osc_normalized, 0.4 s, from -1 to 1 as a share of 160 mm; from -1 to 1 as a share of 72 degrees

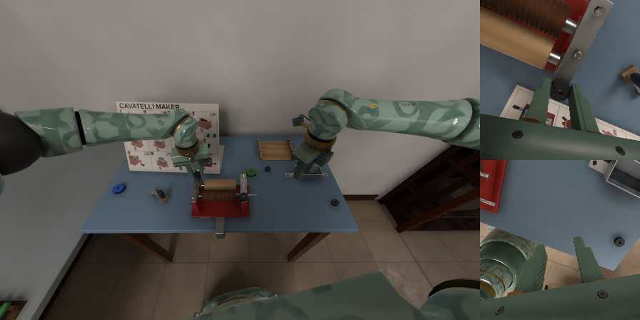R 405 -262 196, 0 2 -100, 42 -91 -1, 36. L 522 72 123, 0 0 -100, -1 100 0, 24. Base. Camera 145 -15 590, 66 -13 -74, -19 -98 0

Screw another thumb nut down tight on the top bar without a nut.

[0.000, 0.000, 0.000, 0.000, 0.000, 0.000, 0.35, 0.001, 0.000, -0.002, 0.000, 0.005, -0.357, 1.00, 0.000, 0.000, 0.000]
